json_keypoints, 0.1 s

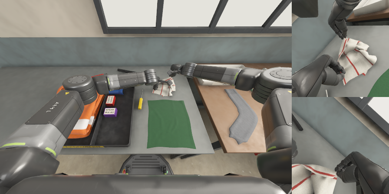R 672 -197 65, 26 5 -97, 95 16 26, 0, tips 15 42 124, 25 49 126, 5 42 122, -10 43 56, -22 42 51. L 569 -68 30, 1 0 -100, -96 29 -1, 0, tips 16 -44 123, 24 -52 126, 5 -50 125, -10 -42 61, -21 -41 55. Base. Head 0 50. Camera 96 -1 560, 60 0 -80, 0 -100 0
{"right": {"points": [641.5, -202.5, 180.7, 662.6, -198.6, 62.2, 681.7, -195.4, 67.4], "thumb": [14.6, 42.3, 123.5], "index": [25.5, 49.5, 125.5], "middle": [5.3, 41.9, 122.0], "ring": [-10.1, 42.6, 55.9], "little": [-21.9, 41.8, 50.8]}, "left": {"points": [567.4, -67.5, 150.2, 559.3, -64.9, 30.1, 578.4, -70.8, 30.3], "thumb": [15.6, -43.8, 123.2], "index": [24.4, -51.6, 125.6], "middle": [5.0, -50.2, 124.8], "ring": [-9.6, -41.5, 60.5], "little": [-21.0, -40.5, 54.6]}, "base": [0.0, 0.0, 0.000], "head": [0.002, 0.874]}

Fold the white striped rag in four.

{"right": {"points": [641.5, -202.6, 180.6, 662.4, -198.7, 62.1, 682.0, -195.4, 67.4], "thumb": [19.6, 74.0, 106.5], "index": [17.6, 31.0, 116.6], "middle": [4.2, 31.0, 114.7], "ring": [-10.0, 42.5, 55.9], "little": [-21.3, 41.0, 51.4]}, "left": {"points": [570.5, -69.4, 151.9, 550.5, -63.2, 31.7, 593.1, -76.3, 32.2], "thumb": [15.6, -22.8, 124.2], "index": [25.4, -70.6, 126.6], "middle": [5.0, -69.2, 125.8], "ring": [-9.6, -41.5, 62.2], "little": [-21.1, -40.6, 56.3]}, "base": [-0.1, 0.2, 0.000]}
